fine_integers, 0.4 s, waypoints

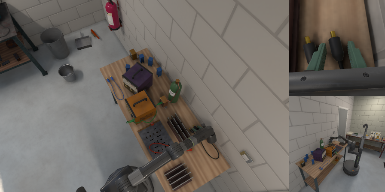R 831 -29 16, 14 66 -74, 98 -21 0, 39. Base. Camera 142 -161 1793, 28 35 -90, 76 -65 -2
83108,-2903,1635,-20022,-16095,-7724,3909,0,0,0

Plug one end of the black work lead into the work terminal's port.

83120,-2918,1662,-20029,-16091,-7726,10,3,1,-10
